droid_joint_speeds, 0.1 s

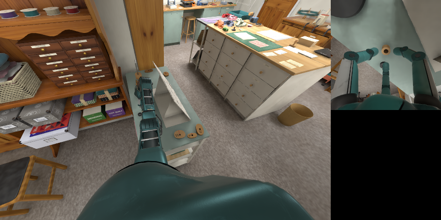R joints 14 49 61 20 -75 150, 668 -110 835, 0 0 -100, -96 -29 0, 42, tips 0 -29 152, 25 15 153, -25 14 153. Torso joints 575. Base. Head -24 52. Camera 98 -31 1462, 56 -25 -79, -41 -91 0

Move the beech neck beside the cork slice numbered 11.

[-0.01, -0.06, -0.18, 0.02, 0.23, -0.08, 0.72, 0.000, 0.000, 0.000, 0.000, 0.000, 0.000, 0.000, 0.000, 0.000, 0.000, 0.000, 0.000, 0.00, 0.00, 0.00]
